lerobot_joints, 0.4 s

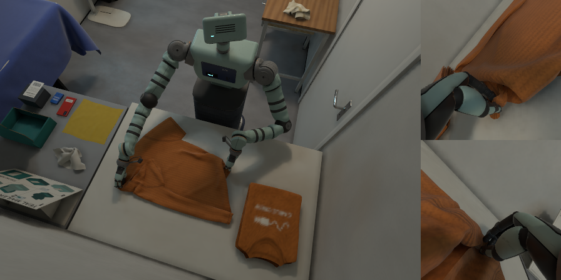R joints 62 29 -22 30 44 -24 10, 776 -330 18, 41 0 -91, 91 -2 41, 6, tips 13 30 105, 18 49 105, 3 49 105. L joints 33 41 -32 115 52 -99 80, 500 187 15, 1 -1 -100, -100 0 -1, 0, tips 12 -33 105, 17 -46 106, 2 -41 106. Torso joints 218. Base. Camera 950 214 1315, -40 -12 -91, -31 95 1
{"right_j1.pos": 62.5, "right_j2.pos": 29.4, "right_j3.pos": -22.0, "right_j4.pos": 30.4, "right_j5.pos": 44.5, "right_j6.pos": -23.6, "right_j7.pos": 10.4, "right_grip.pos": 7, "right_thumb_x.pos": 12.6, "right_thumb_y.pos": 30.3, "right_thumb_z.pos": 104.7, "right_index_x.pos": 17.6, "right_index_y.pos": 48.8, "right_index_z.pos": 105.4, "right_middle_x.pos": 3.3, "right_middle_y.pos": 49.0, "right_middle_z.pos": 105.5, "left_j1.pos": 33.3, "left_j2.pos": 41.4, "left_j3.pos": -32.4, "left_j4.pos": 115.5, "left_j5.pos": 51.7, "left_j6.pos": -99.0, "left_j7.pos": 80.5, "left_grip.pos": 0, "left_thumb_x.pos": 12.3, "left_thumb_y.pos": -33.3, "left_thumb_z.pos": 105.2, "left_index_x.pos": 17.3, "left_index_y.pos": -46.0, "left_index_z.pos": 105.9, "left_middle_x.pos": 1.5, "left_middle_y.pos": -40.8, "left_middle_z.pos": 105.7, "t1.pos": 218.5, "forward.pos": 0.0, "left.pos": 0.0, "turn_left.pos": 0.0}

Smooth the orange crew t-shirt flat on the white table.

{"right_j1.pos": 62.7, "right_j2.pos": 29.8, "right_j3.pos": -22.1, "right_j4.pos": 28.4, "right_j5.pos": 45.3, "right_j6.pos": -21.0, "right_j7.pos": 8.7, "right_grip.pos": 8, "right_thumb_x.pos": 13.0, "right_thumb_y.pos": 30.7, "right_thumb_z.pos": 104.1, "right_index_x.pos": 17.6, "right_index_y.pos": 49.0, "right_index_z.pos": 105.5, "right_middle_x.pos": 3.3, "right_middle_y.pos": 49.1, "right_middle_z.pos": 105.6, "left_j1.pos": 33.2, "left_j2.pos": 41.4, "left_j3.pos": -32.5, "left_j4.pos": 115.1, "left_j5.pos": 51.5, "left_j6.pos": -98.7, "left_j7.pos": 80.3, "left_grip.pos": 0, "left_thumb_x.pos": 15.9, "left_thumb_y.pos": -62.8, "left_thumb_z.pos": 89.8, "left_index_x.pos": 16.1, "left_index_y.pos": -27.4, "left_index_z.pos": 96.7, "left_middle_x.pos": 4.8, "left_middle_y.pos": -30.4, "left_middle_z.pos": 99.6, "t1.pos": 218.3, "forward.pos": 0.3, "left.pos": 0.0, "turn_left.pos": 0.0}
